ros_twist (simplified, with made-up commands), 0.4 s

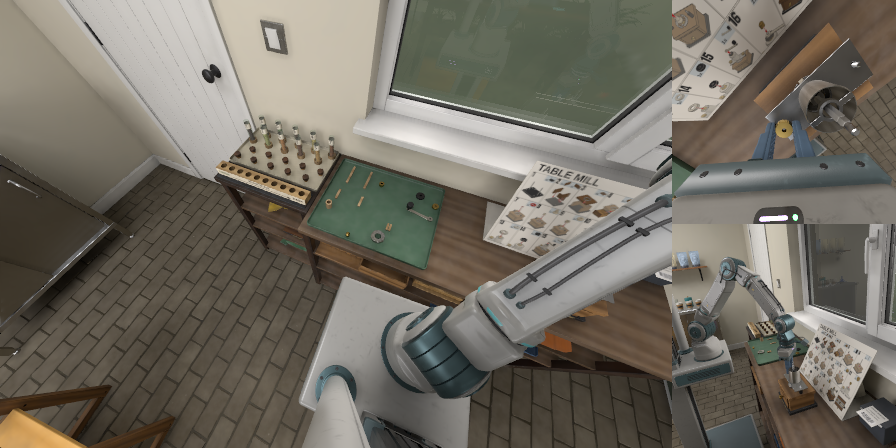R 406 -372 132, 1 0 -100, -67 -74 -1, 24. Base. Camera -13 173 754, 47 18 -87, 35 -94 0

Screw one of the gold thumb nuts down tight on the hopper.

twist: {linear: {x: -0.003, y: 0.000, z: 0.000}, angular: {x: 0.02, y: 0.01, z: -1.97}}
gripper: {position: 0.000}
cmd_vel: {linear: {x: 0.000, y: 0.000}, angular: {z: 0.000}}
